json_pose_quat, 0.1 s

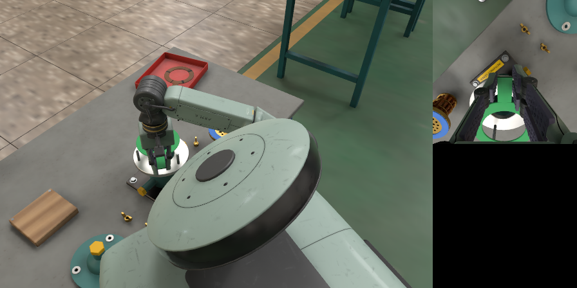R 573 -50 195, 1 0 -100, 29 96 0, 23. Base. Camera -135 164 1004, 62 -34 -71, -48 -88 0
{"arm": {"position": [0.573, -0.050, 0.195], "rotation": [0.003, 0.147, 0.989, 0.000], "gripper": 0.023}, "base": [0.000, 0.000, 0.000]}

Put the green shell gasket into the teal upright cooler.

{"arm": {"position": [0.573, -0.053, 0.195], "rotation": [0.002, 0.147, 0.989, -0.001], "gripper": 0.000}}
